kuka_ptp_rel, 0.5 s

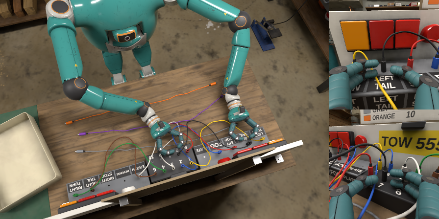R joints 107 28 -110 81 -18 -61 -146, 705 66 61, 93 36 -3, 36 -92 13, 22, tips 0 -20 130, 12 19 131, -12 19 131. L joints 85 71 -94 81 -48 -43 -125, 749 365 63, 100 -7 0, -7 -99 -9, 23, tips 0 20 130, 12 -19 131, -12 -20 131. Torso joints 419. Base. Camera 884 -59 1110, -33 12 -94, 30 95 1

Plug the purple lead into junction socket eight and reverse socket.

R: PTP_REL {A1 5.09, A2 15.41, A3 -2.22, A4 12.12, A5 -12.76, A6 16.08, A7 9.24}
R: GRIP(22.3)
R: SET_middle({middle_x 0.0, middle_y -1.2, middle_z 0.1})
L: PTP_REL {A1 3.59, A2 6.29, A3 -1.71, A4 -1.22, A5 -31.77, A6 11.58, A7 16.74}
L: GRIP(22.3)
